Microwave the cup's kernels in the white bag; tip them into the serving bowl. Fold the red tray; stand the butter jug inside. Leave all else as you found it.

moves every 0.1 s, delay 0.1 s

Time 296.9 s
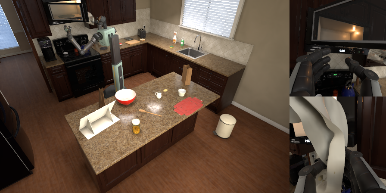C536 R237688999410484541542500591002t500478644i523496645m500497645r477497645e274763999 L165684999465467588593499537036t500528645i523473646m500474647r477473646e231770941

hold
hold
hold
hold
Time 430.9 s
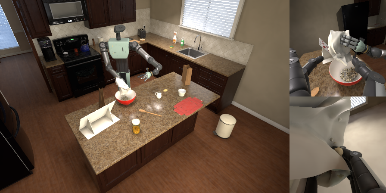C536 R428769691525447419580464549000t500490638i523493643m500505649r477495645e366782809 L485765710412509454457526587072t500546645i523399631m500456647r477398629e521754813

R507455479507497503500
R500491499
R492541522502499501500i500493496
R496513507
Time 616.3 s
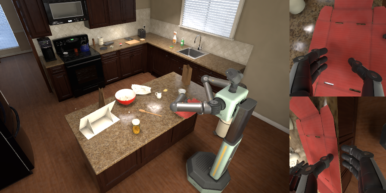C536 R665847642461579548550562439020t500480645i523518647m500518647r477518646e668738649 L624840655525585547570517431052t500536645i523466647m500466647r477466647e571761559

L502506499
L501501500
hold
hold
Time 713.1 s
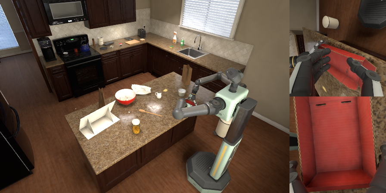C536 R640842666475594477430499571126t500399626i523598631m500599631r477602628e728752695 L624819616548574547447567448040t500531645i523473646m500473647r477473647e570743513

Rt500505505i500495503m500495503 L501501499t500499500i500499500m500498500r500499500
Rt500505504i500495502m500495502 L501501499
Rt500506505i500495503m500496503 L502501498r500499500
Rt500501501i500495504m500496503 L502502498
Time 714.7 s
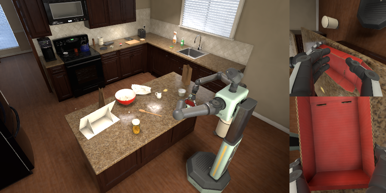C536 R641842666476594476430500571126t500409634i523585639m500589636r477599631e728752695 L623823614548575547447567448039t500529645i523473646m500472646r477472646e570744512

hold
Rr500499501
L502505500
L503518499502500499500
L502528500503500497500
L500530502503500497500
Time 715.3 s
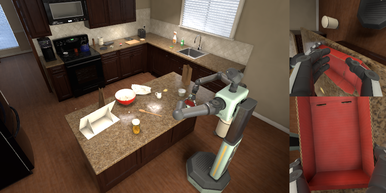C536 R641841666476594476430500571126t500409634i523585640m500589636r477600631e728752695 L624826614548574547447568448039t500529645i523473646m500472646r477472646e570746513

L496524508
L488513516501500500500
L484504523e495500522
Rt500501501 L485500527e494497528
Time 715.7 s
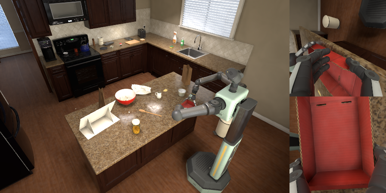C536 R641841666476594476430500571126t500409634i523585640m500589636r477600631e728752695 L621837618550571549449570450039t500529645i523473646m500472646r477472646e569750518

L492499528500500500500
L500499530
L510498529
L519499524
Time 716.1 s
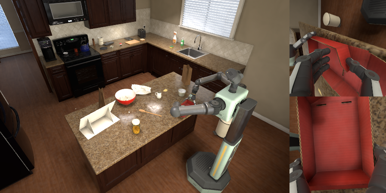C536 R640841666476594476430500571126t500408634i523585640m500589636r477600631e728752695 L617837629551571549449571450040t500529645i523473646m500472646r477472646e567750530

L525499518
L530499510
L517499501t500500501
Ri500497502 L486499491e500497490
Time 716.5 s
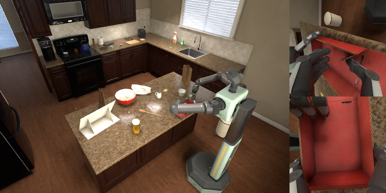C536 R640841666476594476430500571126t500408634i523584640m500589636r477599631e728752695 L627837639551571549449570450040t500529645i523473646m500472646r477472646e567752540

L465495482e500491474
L462486476e500487469
L465478482
L467473498t500500499
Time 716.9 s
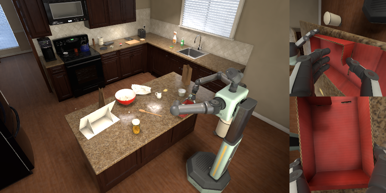C536 R641841666476594476430500571126t500408634i523585640m500589636r477599631e728752695 L616834633550571549449571450040t500530646i523473646m500472646r477472646e567748530

L466476516
Rr500498501 L466487529
L466496535
Ri500496502 L466501535e498497539
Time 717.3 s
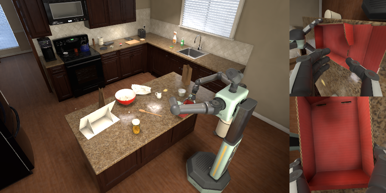C536 R641841666476594476430500571126t500408634i523585640m500589636r477599631e728752695 L603825636551571550450571451040t500529645i523473646m500472646r477472646e567744531

Rr500501500 L472510530
Rt500503502r500501500 L485527520
L500534506
Rr500498502 L512522492
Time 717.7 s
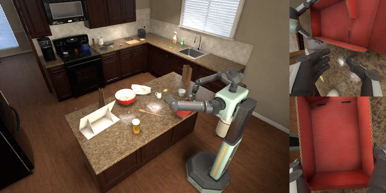C536 R640841666476594476430500571126t500408634i523584640m500589636r477599631e728752695 L589831650551571549450571450040t500530645i523473646m500472646r477472646e567746546

L520507483
L523501481
L524499485
L527499491
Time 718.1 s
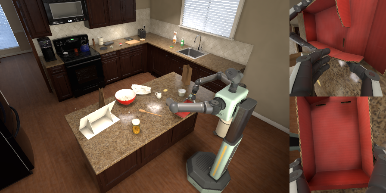C536 R641841666476594476430500571126t500408634i523583641m500589636r477599632e728752695 L596837645550571550449571451040t500530645i523473646m500472646r477472646e567750541

Ri500498501r500498501 L528499498e500500502
L528499505e500499511
Rr500499500 L525499512
L521500518t500499500
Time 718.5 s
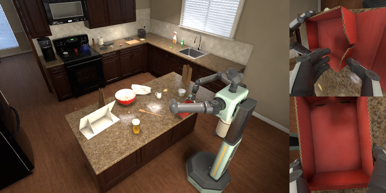C536 R641841666476594476430500571126t500408634i523583641m500589636r477598632e728752695 L605837643550571549449571450040t500530645i523473646m500472646r477472646e567750541

L516499522t500499501
L510499525
L503499515
L496499489
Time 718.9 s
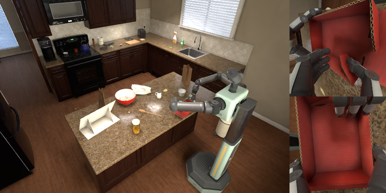C536 R641841666476594476430500571126t500408634i523583641m500589636r477598632e728752695 L613837653551571549449570450040t500530645i523473646m500472646r477472646e568751550

L488498469t500499500
L481496464499500501500
L479493467497500503500e499487474
Rr500499501 L480489469495500505500t500500499e499484478
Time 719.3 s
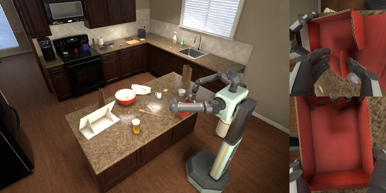C536 R641841666476594476430500571126t500408634i523583641m500589636r477598632e728752695 L608836644550572549449570450039t500529645i523473646m500472646r477472646e567750541

L482488468493501507500e500482481
L485487467492501508500
L485492468491500510500
L483501470489500511500
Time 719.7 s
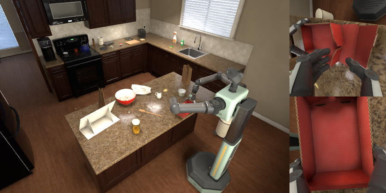C536 R641841666476594476430500571126t500408634i523583641m500589636r477598632e728752695 L600831630543580542443560444039t500529645i523473646m500472646r477472646e567743530

Ri500498501 L485513477489500510500
L491526488493500507500
L496527495496500504500
L500514498
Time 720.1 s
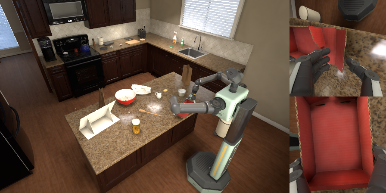C536 R641841666476594476430500571126t500408634i523583641m500589636r477598632e728752695 L593837620531590531436544437039t500529645i523473646m500472646r477472646e567741530

Ri500499501r500498502
hold
L501499500
L505500502
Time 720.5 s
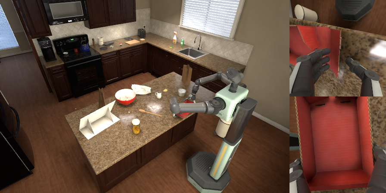C536 R641841666476594476430500571126t500408634i523584641m500589636r477598632e728752695 L593841619530591530435542437039t500529645i523473646m500472646r477472646e567742531

Rr500497502 L514502507500499500500e499498512
L520502512500498500500
L520501515
L517500515
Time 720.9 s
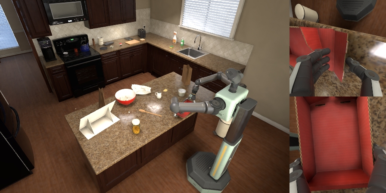C536 R640841666476594476430500571126t500408634i523584641m500589636r477597633e728752695 L596842621530591530436542436039t500529645i523473646m500472646r477472646e567742535

L515499513
L513498512
L512497511
L512495511t500498500
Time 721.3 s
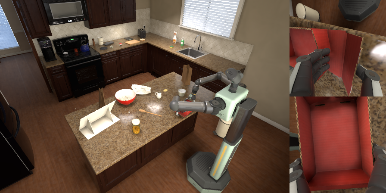C536 R640841666476594476430500571126t500408634i523584641m500589636r477597633e728752695 L604842628529591530436542435041t500531645i523473646m500472646r477472646e567743542

L512494511m500501500r500501500
L512492511501500499500t500493499i500502500m500503500r500503500
L513490512503500497500t500488497i500504499m500505499r500505499
L513489511506500494500t500487497i500505499
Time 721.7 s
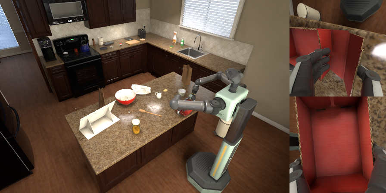C536 R641841666476594476430500571126t500408634i523584641m500589636r477597633e728752695 L608840632530591530437542435042t500533645i523473646m500473646r477473646e567743546

L511490509508500493500t500498500i500498501m500498501r500497501e499503492
L509491508509500492500t500500501i500496501m500496501r500496501
L508491507509501492500t500501501
L506492505507500493500
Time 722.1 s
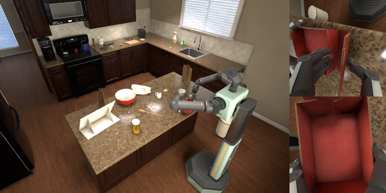C536 R641841666476594476430500571126t500408634i523584641m500589636r477597633e728751695 L612836637538584539441554440039t500530645i523474647m500474647r477474647e567744543

L503495503504500496500
Lt500497500
hold
Lt500496499
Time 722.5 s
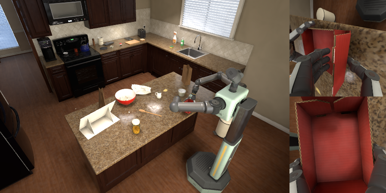C536 R641841666476594476430500571126t500408634i523584641m500589636r477597633e728751695 L614834638543579544445561444042t500531645i523472647m500472647r477473647e567746540

R500502498
R500504498 Lt500496499
R500505498 Lt500496499
R500506499i500499500
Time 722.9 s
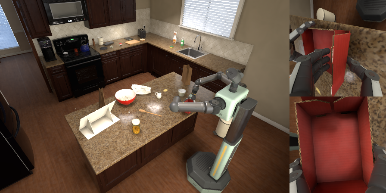C536 R641842666476594476430500571126t500407634i523584641m500589636r477597632e728751695 L614834638543579544445562444041t500530645i523472647m500472647r477472647e567746540

R501506499
hold
R501506499
hold
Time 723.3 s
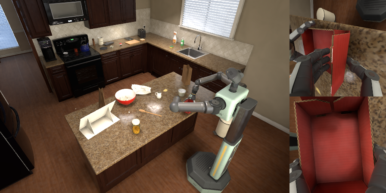C536 R641842666476594476430500571126t500406633i523584640m500589636r477598632e728752695 L614834638543579544445562444040t500530645i523472647m500472647r477472647e567746540

Lt500496499
L501499500
hold
L503500501
R501506499i500499500 L507501505500499500500
L510501508t500497500
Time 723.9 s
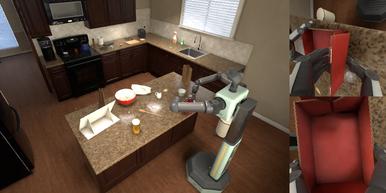C536 R640842666476594476430500571126t500406632i523584640m500589636r477598632e728752695 L614835639543579544445562444039t500529644i523472647m500472647r477472647e567746540

R501507499 L511499509
Ri500501500r500496503 L510498509
R502506499500501501500 L509498508
R502506499 L507499506t500498500
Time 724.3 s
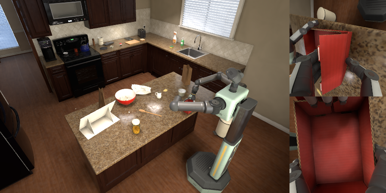C536 R640843666476594476430500571126t500405632i523585639m500589636r477598631e727752695 L618834642543579544445561443038t500528645i523472647m500472647r477472647e567747544

Ri500498501m500499501 L504499504
R502507499 Lt500499500
hold
Lt500499500
L497497496501500499500
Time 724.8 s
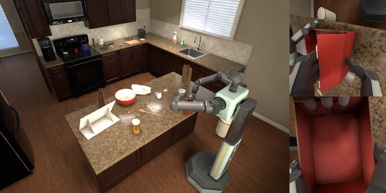C536 R640843666476594476430500571126t500405632i523585640m500589637r477598631e728752695 L619834643543579544445561443038t500528645i523472647m500472647r477472647e567747546

L489490487502500498500
L482483481503500498500t500499500
L481478479503500497500
L482480479503500497500
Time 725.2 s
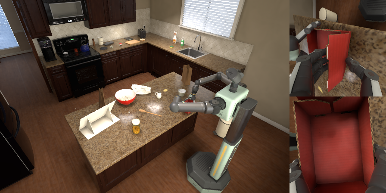C536 R640843666476594476430501571126t500405632i523585640m500589637r477598631e727752695 L614830639544577546447564445039t500529645i523472647m500472647r477472647e567746537

L480486478503500497500t500501500e503494468
R502507499 L478492477502500497500
L476496476502500497500
Rt500508505r500499500 L481498480502500498500
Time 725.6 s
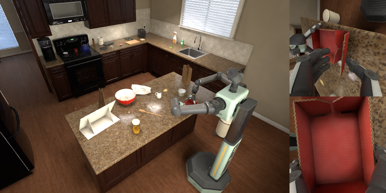C536 R640843666476594476430500571126t500405632i523585640m500589637r477598631e728752695 L605824629548572550450569448039t500529645i523472647m500472647r477472647e568744522

L491500489
hold
hold
Rt500505504i500498501r500502499
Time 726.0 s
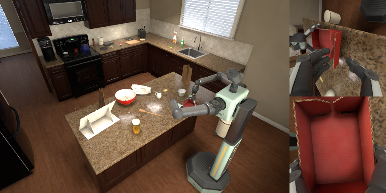C536 R640843666476594476430501571126t500407633i523585640m500589637r477597632e728752695 L600823623549570551451571449039t500529645i523472647m500472647r477472647e569744516

hold
Lt500498500i500501500m500502500r500502500
R501507500r500498502 L498504498t500495500i500505500m500505500r500505500
L496509496t500492500i500508500m500508500r500508500
L497513497t500495500i500510500m500505500r500505500
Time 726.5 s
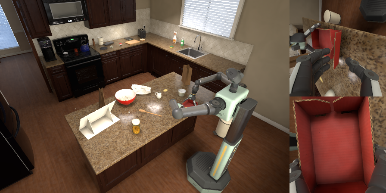C536 R640843666476594476430501571126t500406632i523584640m500589637r477600630e728752695 L600824623549571551451571449036t500528645i523473647m500474647r477474647e569744516

L501514500t500495500i500505500m500505500r500505500
L504514503t500495500i500504500m500505500r500505500
R502507499 L506513506t500494498i500502499m500504499r500504499
L511508510501500500500t500499500i500501500m500501500r500501500
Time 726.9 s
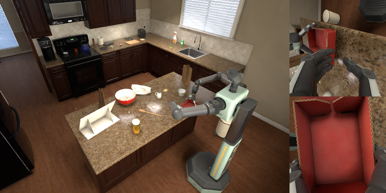C536 R640843666476594476430501571126t500406632i523584640m500589637r477600630e727753695 L599830623549571551451571449023t500521645i523481647m500481647r477481647e569747517

Ri500499501r500496504 L515502514502500498500t500498500i500501500m500501500r500501500
Rr500498502 L518499517503500497500t500492498i500504499m500504499r500504499e496502517
L518500518503500498500t500486495i500507498m500508498r500508498e497504517
L518499518503500498500t500501500i500500501m500500501r500500501e498506515
